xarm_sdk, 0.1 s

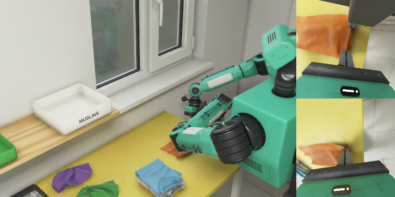R 603 -192 803, -21 26 -94, 1 -96 -26, 2. L 510 -190 805, 22 26 -94, 0 -96 -27, 3. Base. Camera -458 1077 1907, 65 -58 -49, -67 -75 0
right.set_servo_cartesian([602.7, -192.5, 803.0, -164.4, 11.6, 3.7])
right.set_gripper_position(15)
left.set_servo_cartesian([509.9, -189.6, 804.6, -164.0, -12.2, -3.7])
left.set_gripper_position(20)
base.move(0.0, 0.0, 0.0)

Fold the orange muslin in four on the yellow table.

right.set_servo_cartesian([602.8, -192.7, 803.0, -164.4, 11.6, 3.7])
right.set_gripper_position(263)
left.set_servo_cartesian([509.6, -189.7, 804.5, -164.0, -12.2, -3.7])
left.set_gripper_position(259)
base.move(-0.1, 0.1, 0.0)
